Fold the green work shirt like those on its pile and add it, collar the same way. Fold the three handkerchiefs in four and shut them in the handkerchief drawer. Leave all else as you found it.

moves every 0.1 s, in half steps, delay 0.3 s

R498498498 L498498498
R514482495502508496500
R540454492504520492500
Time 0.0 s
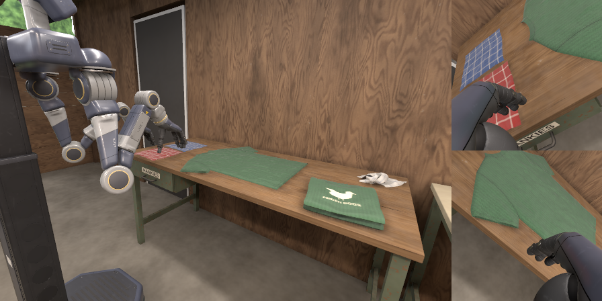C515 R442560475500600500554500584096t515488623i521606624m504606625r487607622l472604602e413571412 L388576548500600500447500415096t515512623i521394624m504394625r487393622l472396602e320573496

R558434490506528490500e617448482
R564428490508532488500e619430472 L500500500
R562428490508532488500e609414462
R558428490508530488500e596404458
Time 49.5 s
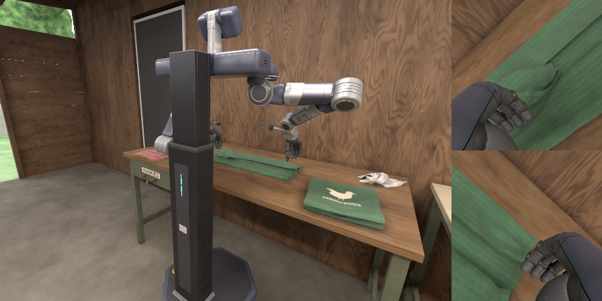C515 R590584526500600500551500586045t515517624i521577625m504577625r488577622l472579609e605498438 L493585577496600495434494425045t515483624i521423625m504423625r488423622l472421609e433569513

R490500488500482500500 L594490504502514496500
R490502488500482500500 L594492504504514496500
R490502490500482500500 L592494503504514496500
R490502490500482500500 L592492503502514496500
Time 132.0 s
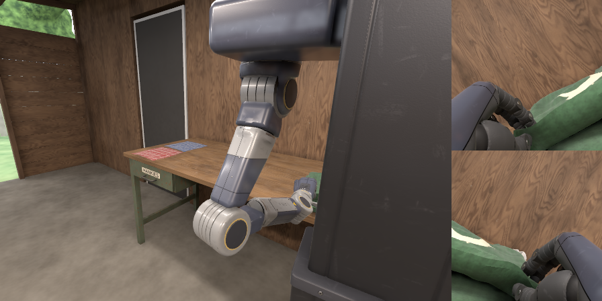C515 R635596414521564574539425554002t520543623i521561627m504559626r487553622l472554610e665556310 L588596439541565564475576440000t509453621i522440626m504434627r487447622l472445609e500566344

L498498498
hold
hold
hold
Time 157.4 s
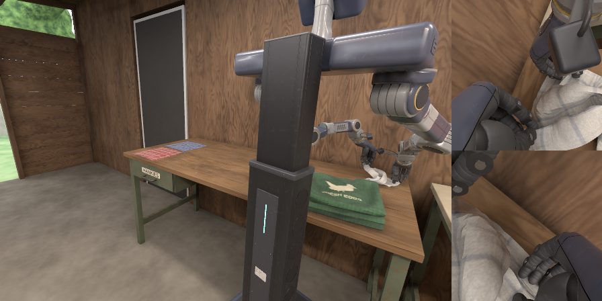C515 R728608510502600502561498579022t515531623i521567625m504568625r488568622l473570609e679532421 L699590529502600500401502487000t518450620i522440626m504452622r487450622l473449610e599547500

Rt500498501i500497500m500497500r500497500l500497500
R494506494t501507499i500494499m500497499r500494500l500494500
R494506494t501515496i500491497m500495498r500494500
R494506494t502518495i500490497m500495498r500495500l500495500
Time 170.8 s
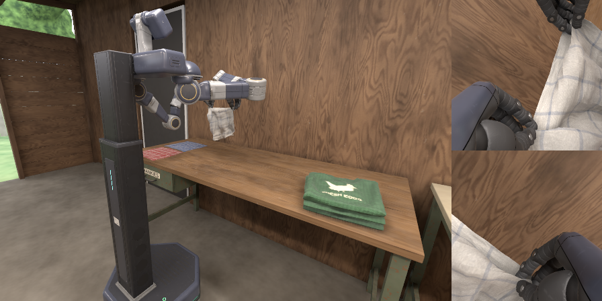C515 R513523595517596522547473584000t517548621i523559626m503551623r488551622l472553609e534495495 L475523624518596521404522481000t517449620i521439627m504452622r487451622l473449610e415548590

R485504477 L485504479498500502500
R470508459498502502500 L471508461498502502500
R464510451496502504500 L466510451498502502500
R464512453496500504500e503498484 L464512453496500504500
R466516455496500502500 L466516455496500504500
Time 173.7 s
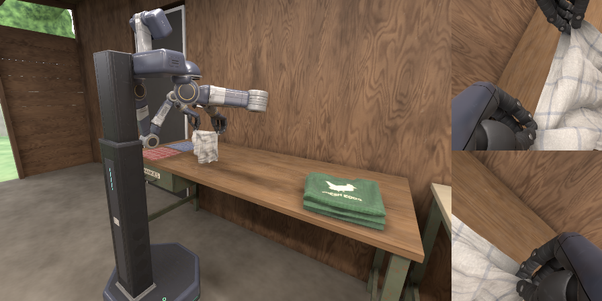C515 R492560566507599509550489586000t517549621i523559626m503551623r488551622l472553609e535510487 L454560596508599508403509479000t517449620i521439627m504452622r487451622l473449610e387572564

R523530529498500502500 L521530529500500500500
R523530531e498506512 L523530531498500502500
R523532533498500500500e500506512 L525532533
R523534533e498512512 L525534533
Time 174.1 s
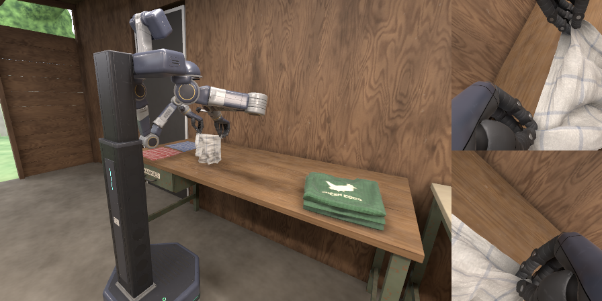C515 R497566572506600508550490586000t517549621i523559626m503551623r488551622l472553609e534513487 L458566602507600507403508479000t517449620i521439627m504452622r487451622l473449610e387572564

R523536533500500502500e496516512 L523536531498500500500
R525536531500500502500e496514512 L523538531
R525538531 L525538533500500500500
R525538533498500500500 L525538533500500502500
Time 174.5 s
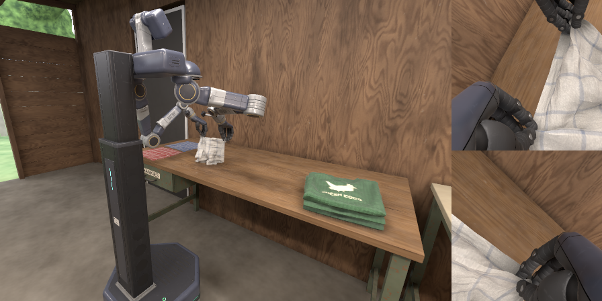C515 R503574580505600506550492586000t517549621i523559626m503551623r488551622l472553609e534515490 L465574610505600505402506479000t517449620i521439627m504452622r487451622l473449610e388571567

R523538533498500502500 L523538533
R523538533 L523538533498500500500
R525536531500500500500e491512524 L523538533
R523534531498500500500e491510526 L523536531500500500500
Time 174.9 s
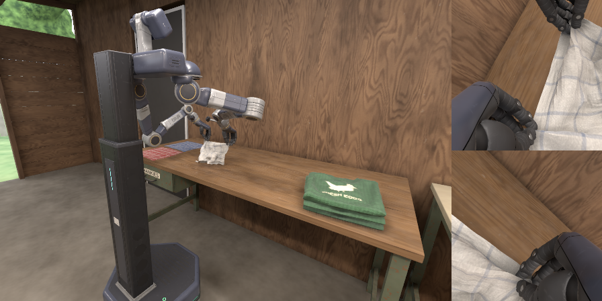C515 R508582587504600505550494587000t517549621i523559626m503551623r488551622l472553609e532519494 L470582616504600504402505479000t517449620i521439627m504452622r487451622l473449610e391570570

R523534531498500502500e491510526 L523532531500500502500
R523532531e491508526 L523530531498500502500
R523528531r500499500 L523530529
R521526529498500502500 L521528529
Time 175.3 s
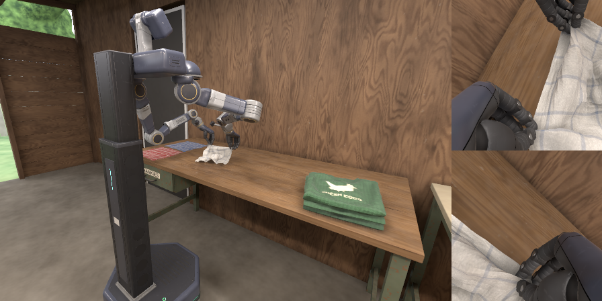C515 R514591594503600503550496587000t517549621i523559626m503551623r488551622l472553609e530521499 L475591624503600503402504479000t517449620i521439627m504452622r487451622l473449610e394568574

R521524527 L519524527498498500500
R519520525 L519520525
R517518523500500500500 L517518523500500500500
R515516521 L515516521
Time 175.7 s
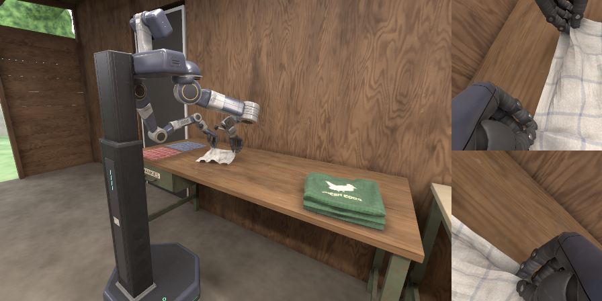C515 R519597601501600502550498587000t517549621i523559626m503551623r488550622l472553609e528523505 L481597630502600501402502479000t517449620i521439627m504452622r487451622l473449610e398565578

R513514519i497472487 L513514519500500500500
R513510517500500500500 L511512516
R511508514e491498522 L511508516
R511506514 L509506514
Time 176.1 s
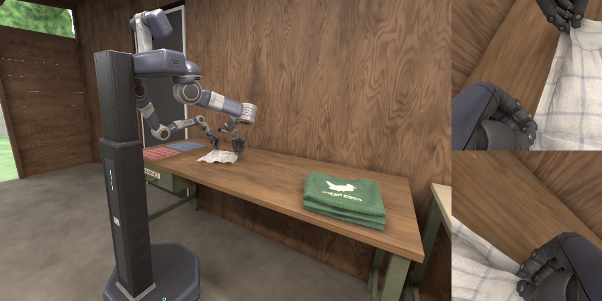C515 R524602606501600501550499587000t517549621i522559626m503551623r488550622l472553609e526525509 L485602636502600500402502479000t517449620i521439627m504452622r487451622l473449610e401561582

R510506512l500499500 L510504512
R508506510 L508504510
R508504510 L508504510
R504500506502500498500
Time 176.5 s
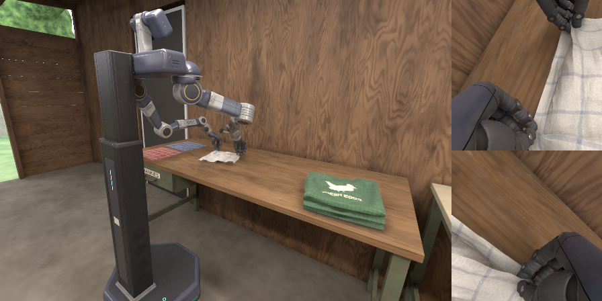C515 R526604610501600501550499587000t516549621i521559626m503551623r488550622l472553609e524525513 L488604639502600500402502479000t517449620i521439627m504452622r487451622l473449610e404558585

R500498500 L500498500
hold
hold
R500502500t505532479 L496502498t504471481
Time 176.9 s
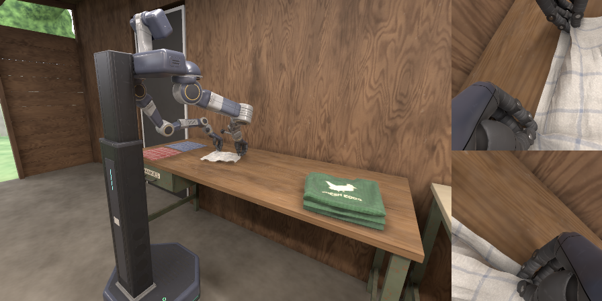C515 R528605612501600502550498587000t516549621i521559626m503551623r488550622l472552609e523526514 L489605641502600500402502479000t517449620i521439627m504452622r487451622l473449610e405557586

R500506502t503522487i499479491m502497499r500503500l500503500 L494506498t502480489i498524490m501501499r500497500l500498500
R500508504t500503498i500490496m501503501r500507500l500505500 L492508498t499500500i499511496m500494502r500493500l499493500
R500506504t498488503i499499499m501507502r500509500l500507500 L492506498t496515504i497503498m500490503r500492500l500493500
R500504504t497482503i497503499m500511502r500509500l500509500 L494502498t496522505i493496499m500487503r501492499l500491500
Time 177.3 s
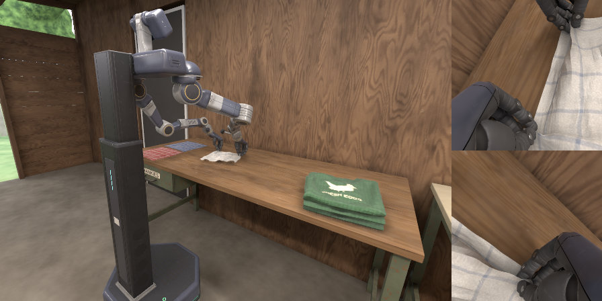C515 R528606612501600502550498587000t517548621i522559626m503551623r488551622l472553609e523526514 L489606641502600500402502479000t519448620i525440627m504451622r487450622l473448610e405557586

R502500502t497483503i498501499m500509502r500504500l500506500 L494500498t498522505i496500499m500492502r500495500l500495500
R502500502t499487502i499506500m500510502r500505500l500507500 L492498496t499515502i498494500m500493501r500493500l500493500
R502498502t500495500m500504500r500504500l500505500 L492498496t500505500i500496500m500497500
R500498504t501497500i500505500m500504500r500506500l500506500 L492498498t501503500i501494500m500496500r500494500l500494500
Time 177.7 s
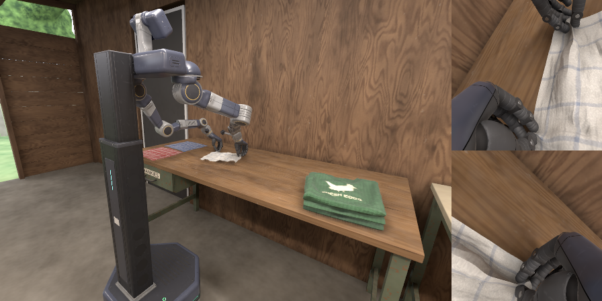C515 R528607613501600502550498587013t515533624i521561625m504561625r488561622l472562609e522527516 L488607641502600500402502479013t515467624i521440625m504438625r488441621l472438610e404558585

R500498504t500498500i501503500 L492498498r500496500
R500498504t500496500i501504500m500503500r500505500l500504500 L492498498t500503500i500495500m500496500r500495500l500495500
R502498502i500504500m500503500r500504500l500504500 L492498498t500503500
R502498502t500496500i500505500m500504500r500504500l500504500 L494498498t500505500i500496500m500495500r500495500l500495500
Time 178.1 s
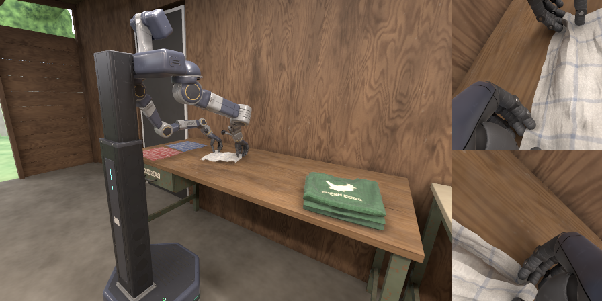C515 R529607614501600502550498587024t515528624i520566625m504567625r488566622l472568609e521527517 L486607641502600500402502479024t515473624i521434625m504434626r487434622l472432610e403559585

R502498502t500497500r500503500l500503500 L494500496t500503500
R502498504t500495500i500504500m500504500r500504500l500504500 L492500496t500505500i500495500m500495500r500495500l500495500
R500498504i500503500m500504500 L492498498t500503500i500497500r500497500
R500498502t500495500i500504500m500505500r500505500l500505500 L494498498t500505500i500495500m500496500r500496500l500495500
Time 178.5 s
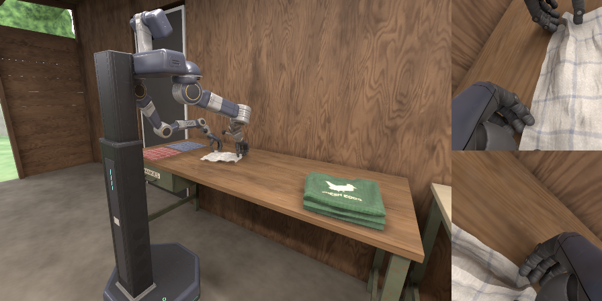C515 R530607615501600502550498587034t515523624i521572625m504571625r488572622l472574609e521527518 L485607640502600500402502479034t515477624i521429625m504429626r487428622l472426610e402560584

R500494502r500503500 L494496496r500497500
R500478500 L494478498
R500462498e510476500 L498460498
R500454498 L500452498
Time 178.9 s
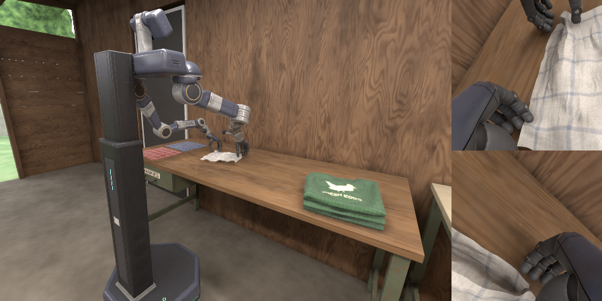C515 R530607616501600502550498587043t514518624i521576625m504576626r488576622l472578610e520527519 L484607640502600500402502479042t515481624i521424625m504424626r487424622l472422610e401560583

R498454494 L496454498
R495456476500504500500 L484456489500490500500
R494458456500506500500 L475460481500480500500
R494460446500506500500 L469462477500478500500
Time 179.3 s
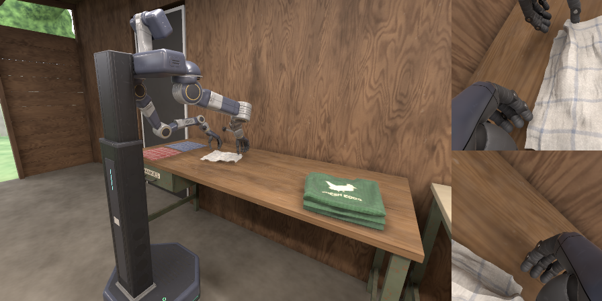C515 R530599616501600502550498587045t514517624i521576625m504577626r487577622l472579610e523522517 L484599640502600500402502479045t515483624i521423625m504424626r487423622l472420610e401560584

R494462446500508502500e524478459 L469460475500478500500
R494462448498508502500 L469462477500478500500
R494462448498506500500 L469462479500478502500
R494462448500506500500 L469462479500478502500
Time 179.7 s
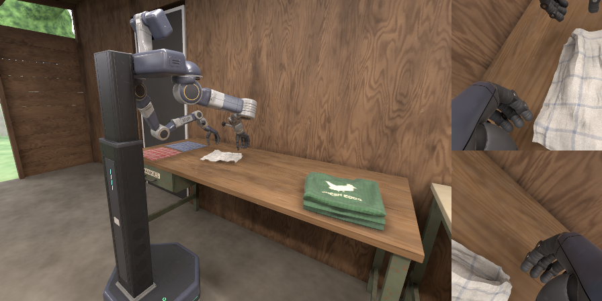C515 R529590607501600502554497584045t514517624i521576625m504577626r487577622l472579610e529517507 L478590636502600501406502466045t515483624i521423625m504424626r487423622l472420610e397564579

R492462448500508500500 L471462477500478500500
R494460448498508500500e513474462 L469462477500478500500
R494462452498506500500e511474464 L471464479500478500500
R495478470e505488480 L482478487
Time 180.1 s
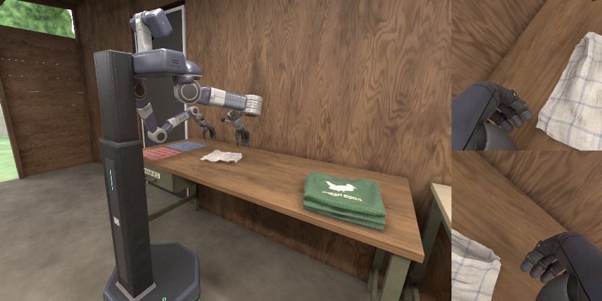C515 R528582596501600502558498581045t514517624i521576625m504577626r487577622l472579610e533513497 L472582632502600501413502450045t515483624i521423625m504424626r487423622l472420610e395567575

R496494490500502500500e502496492 L494492496498496502500
R498500500 L498500500
L498500500500500500500
hold
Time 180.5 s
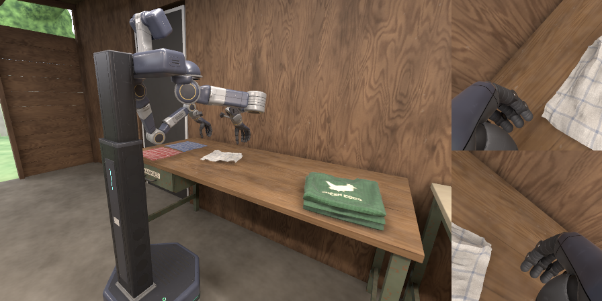C515 R527575587501600502561498579045t514517624i521576625m504577626r487577622l472579610e534510491 L467575628502600502420502440045t515483624i521423625m504424626r487423622l472420610e394568573

R496500500t501501500r500498500l500498500
R494512508500496500500t501506500i500498500m500498500
R493524520500492500500t500504500i500497500m500496500r500497500
R493530526500490500500t500507499i500496499m500497499r500497500l500497500
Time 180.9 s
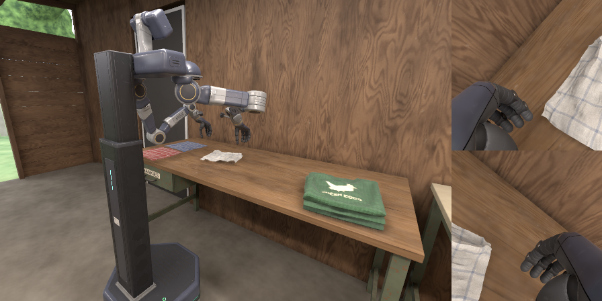C515 R527576588501600502562498579045t515517624i521576625m504577626r488577622l472579609e534510492 L467576628502600501421502439045t515483624i521423625m504424626r487423622l472420610e394568573

R491530526500490500500t501517496i500491498m500495498r500496500l500495500
R491528524500490500500t500501500i500500501m500499500
R491528522500490500500t501508499i500496500m500496500r500496500l501495500
R489528524500490500500t499495502i500500501m500499501
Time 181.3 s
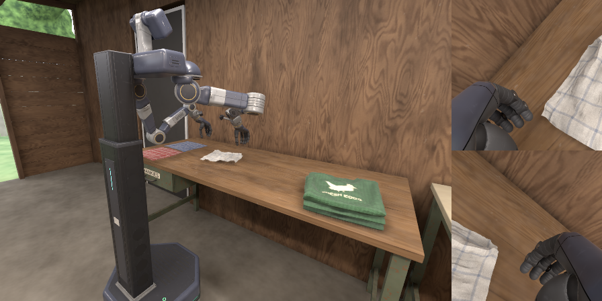C515 R526581592501600501557498582034t515524624i521573625m504573625r488573622l472576609e533513496 L467576628501600501421502439045t515483624i521423625m504424626r487423622l472420610e394568573

R491530524500490500500t500500501i500496500m500496500r500495500l500496500e491510524
R491530524502490500500i500497500m500496500e489512528
R491528526502490498500t500502500i500496500m500496500r500496500l500496500e489512524
R491528524500490498500t500502500i500496500m500496500
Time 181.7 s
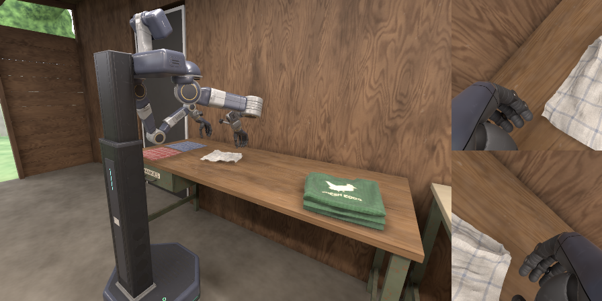C515 R524589598501600501549499587026t515528624i521569625m504570625r488568622l473570610e531517501 L467576628501600501421502439045t515483624i521423625m504424626r487423622l472420610e394568573

R491528524500492500500t500505499i500498500m500499500r500497500l500496500
R493528524502492500500t502519494i500491497m500496498r500497500l500497500
R493528522502490500500t500501500i500499500m501500500
R493528514500494500500t501512496i499493498m500496499
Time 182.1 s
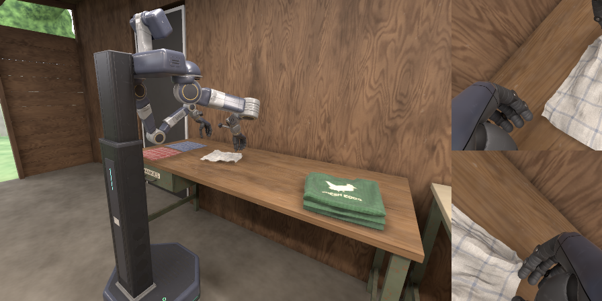C515 R523596604501600501543499590019t515531624i521564625m504565625r488564622l472566610e529520506 L467576628501600501421502439045t515483624i521423625m504424626r487423622l472420610e394568573

R496526504t499492503i500502501m500499501
R496524498t500501500i500499500m500500501
R500524496t501512495i500493498m500497499
R500524498t500499500i500501500m500499500e492512510
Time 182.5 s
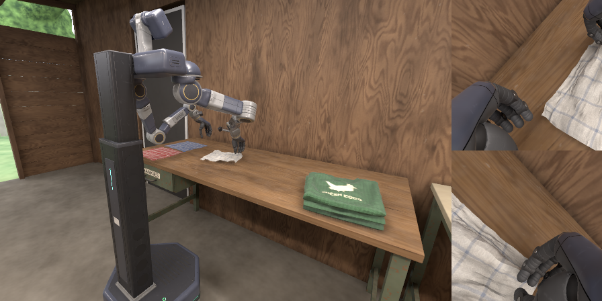C515 R522602608501600501539499592004t516541621i520558624m504562624r488562622l472564610e526523510 L467576628501600501421502439045t515483624i521423625m504424626r487423622l472420610e394568573

R500522500t500500501i500501501m500499500r500496500l500496500e492510510
R498512500t499495502i500503501r500498500l500498500e496502508
R500504502t499492502i500505501m500503501r500503500l500503500e496500508
R500500504t499488502i500507501m500505501r500507500l500507500
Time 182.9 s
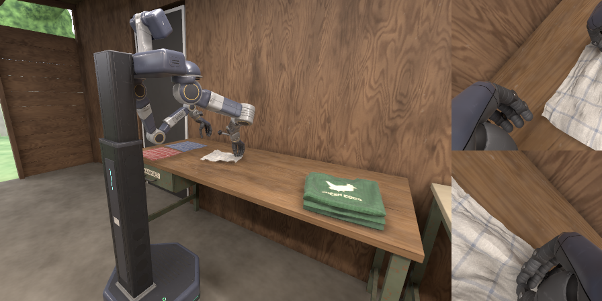C515 R522607608501600502539498592002t516542621i521558624m504561624r488561622l472563610e525526511 L467576628501600501421502439045t515483624i521423625m504424626r487423622l472420610e394568573

R500500504t500489502i500507501
R500500502t500487502i500508501m500507501r500506500l500506500
R500502502t500488502r500503500l500503500
R502502502t500485501i500508500m500508500r500505500l500505500
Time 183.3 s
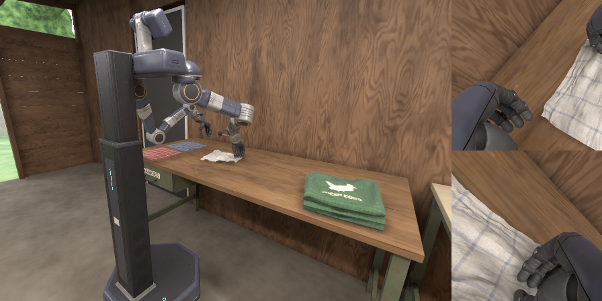C515 R523608609501600502539498592015t515534623i521564625m504564625r488565622l472567610e524526512 L467576628501600501421502439045t515483624i521423625m504424626r487423622l472420610e394568573

R500502502i500502500m500504500r500503500l500503500
R500504502t500485500i500503500m500504500r500505500l500505500
R500504502t500487500i500503500m500503500r500505500l500505500
R500502502t501488500i500504500m500503500r500505500l500505500
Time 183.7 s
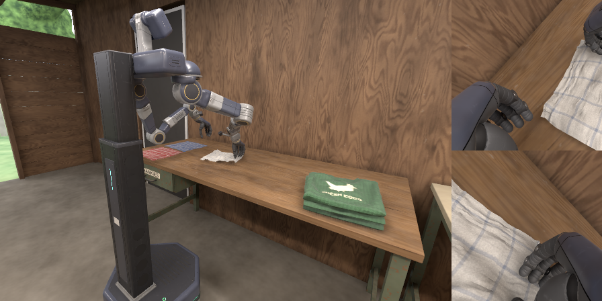C515 R523607610501600502539498592033t515524624i521571625m504572625r488570622l472572610e524526513 L467576628501600501421502439045t515483624i521423625m504424626r487423622l472420610e394568573

R502502502t501490500i500505500m500504500r500505500l500505500
R502502502t501492499m500504500
R500502502t500493499i500505500m500506500r500505500l500505500
R500502502m500505500
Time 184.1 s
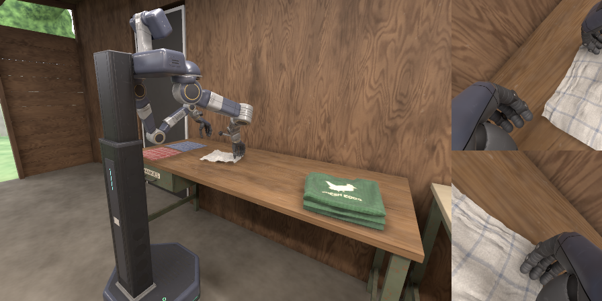C515 R523608611501600501539499592048t515512624i521575625m504575625r487576622l472578610e523526514 L467576628501600501421502439045t515483624i521423625m504424626r487423622l472420610e394568573

R500502504t500495500i500505500m500508500r500505500l501505499
R500500504i500505500m500508500
R500500504t500496501i500507500m500510500r500504500l500504500
R502500504t500497501i500505500
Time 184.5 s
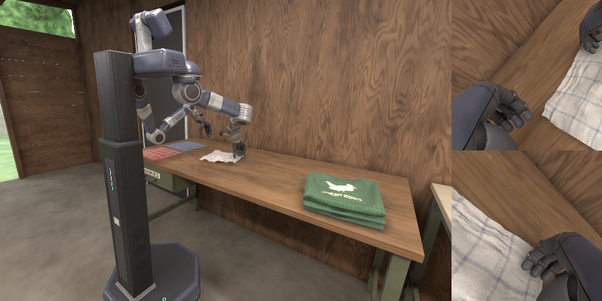C515 R524608612501600502539498592059t515506623i521580625m504579625r487581622l472584610e522526515 L467576628501600501421502439045t515483624i521423625m504424626r487423622l472420610e394568573

R502502502t500496500i500507499m500505500r500505500l500503500
R500502502t500498500i500502500m500500501
R500502502t500497500i500503500m500501500r500505500l500504499
R502500504
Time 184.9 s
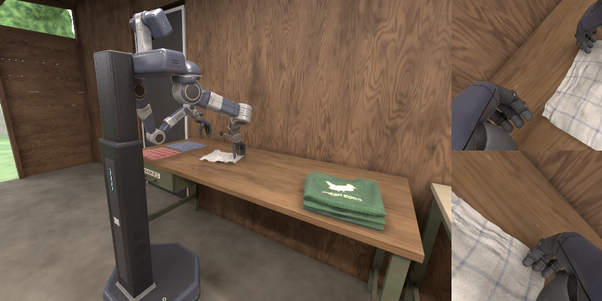C515 R525608613501600501539499592072t515502624i521587625m504590625r487586622l472589609e522526516 L467576628501600501421502439045t515483624i521423625m504424626r487423622l472420610e394568573

Rt500497500i500504500m500505500r500504500l500504498
R500500504m500506500
R500500504t500497500i500504500m500508500r500505500l500505498
R500500504i500503500m500507500
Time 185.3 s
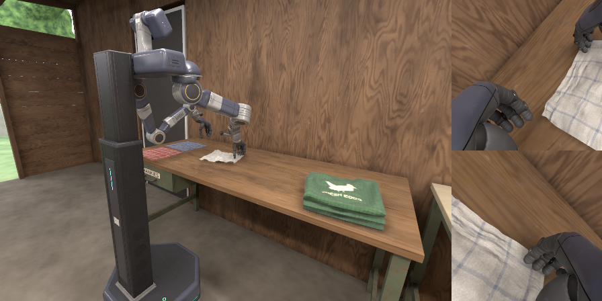C515 R525608614501600501539498592077t515498624i521591625m504590625r487591622l472591608e521526517 L467576628501600501421502439045t515483624i521423625m504424626r487423622l472420610e394568573

R502500504t500496500i500504500m500508500r500505500l499506497
Ri500503500m500507500
R500500502t499496500i500504500m500507500r500504500l500505498
R500500504t499496499i500503500m500505500
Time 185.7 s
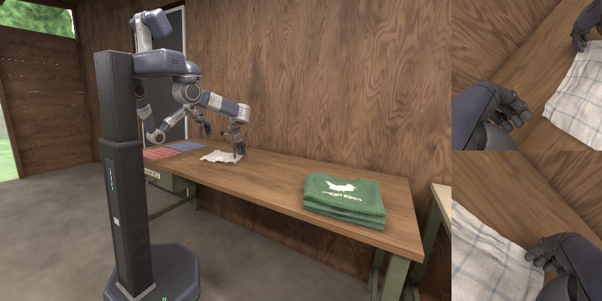C515 R525608616501600501539498592086t515495624i521595625m504597625r487596622l473596607e520526518 L467576628501600501421502439045t515483624i521423625m504424626r487423622l472420610e394568573

R502500504t500495498i500504500r500504500l499506497
R502500502i500503500m500499501
R500500502t501495498i500504499m500501500r500505499l499505497
R500500504t500498499
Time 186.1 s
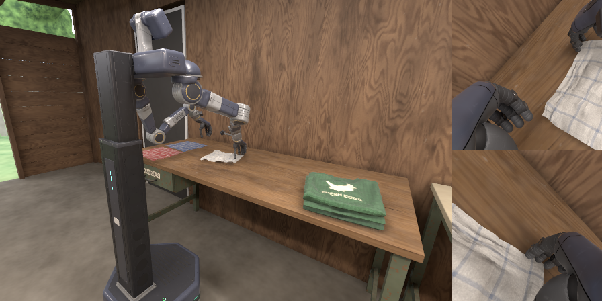C515 R526608617501600501539499592096t515489623i521602625m504605625r487602622l473599605e520526519 L467576628501600501421502439045t515483624i521423625m504424626r487423622l472420610e394568573

R500500504t500500501
R500498502
Rm500501500
Rt500502501
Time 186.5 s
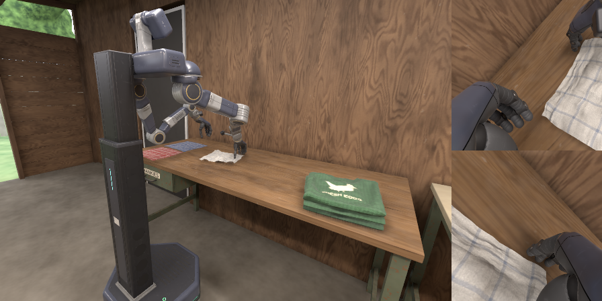C515 R527608618501600502539498592096t515486622i521605624m504606625r487606621l472601604e519527520 L467576628501600501421502439045t515483624i521423625m504424626r487423622l472420610e394568573

hold
hold
hold
hold
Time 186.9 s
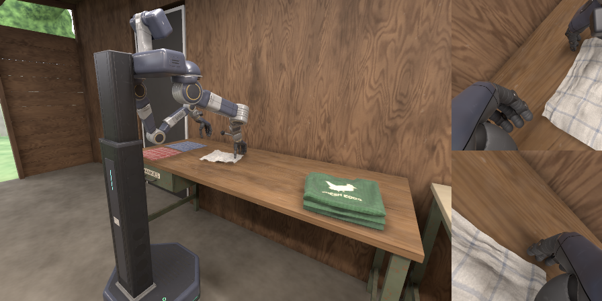C515 R527608618501600502539498592096t515487623i521605624m504607625r487606621l472601604e519526520 L467576628501600501421502439045t515483624i521423625m504424626r487423622l472420610e394568573

R498484498t500502501m500499500r500497500l500502499 L502504496500502500500
R498470498t500508502i500497501m500498500r500494500l500499500 L504508496500504500500
R498464498t500503501m500496500r500497500l500501500e510478498 L502510494500506500500
R498466498500498500500t500509502i500494502m500495500r500495500l500497502 L502510494500506500500i500501500l500501499
R496476492500492500500t500521503i500488503m500492501r500495500l500497502 L504510494500506500500
